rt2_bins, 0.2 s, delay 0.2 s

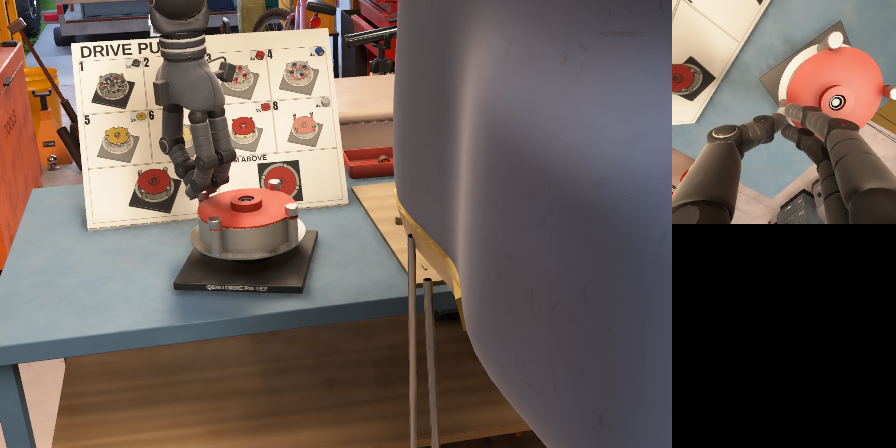R 643 287 118, 0 -1 -100, -87 -50 0, 0, tips 0 -10 175, 15 10 178, -15 7 177. Camera -428 410 534, 87 -26 -42, -30 -95 -2

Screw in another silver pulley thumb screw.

0 130 128 128 128 126 61 255 128 129 127 128 127 127 128 127 127
